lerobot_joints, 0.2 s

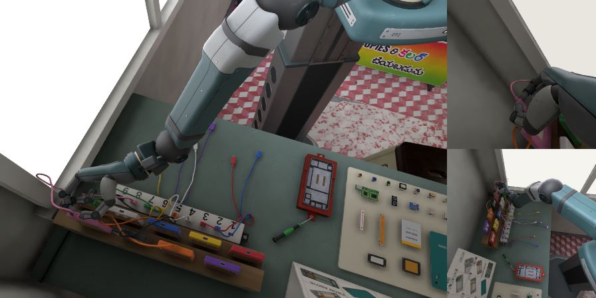R joints 68 86 62 -51 80, 391 -721 1028, 84 -50 -20, -50 -86 6, 1, tips 20 34 107, 18 57 109, 7 45 62. Torso joints 863. Base. Camera 558 -503 1599, -43 15 -89, 18 98 7
{"j1.pos": 67.9, "j2.pos": 86.4, "j3.pos": 61.8, "j4.pos": -51.0, "j5.pos": 80.3, "grip.pos": 1, "thumb_x.pos": 19.6, "thumb_y.pos": 34.5, "thumb_z.pos": 106.6, "index_x.pos": 18.4, "index_y.pos": 56.6, "index_z.pos": 108.6, "middle_x.pos": 6.6, "middle_y.pos": 45.1, "middle_z.pos": 62.5, "t1.pos": 863.2, "forward.pos": 0.0, "left.pos": 0.0, "turn_left.pos": 0.0}

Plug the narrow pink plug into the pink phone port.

{"j1.pos": 68.0, "j2.pos": 86.2, "j3.pos": 62.1, "j4.pos": -51.2, "j5.pos": 80.0, "grip.pos": 0, "thumb_x.pos": 19.6, "thumb_y.pos": 42.7, "thumb_z.pos": 102.3, "index_x.pos": 19.6, "index_y.pos": 49.1, "index_z.pos": 104.1, "middle_x.pos": 6.6, "middle_y.pos": 45.1, "middle_z.pos": 62.4, "t1.pos": 863.2, "forward.pos": 0.2, "left.pos": 0.0, "turn_left.pos": 0.0}
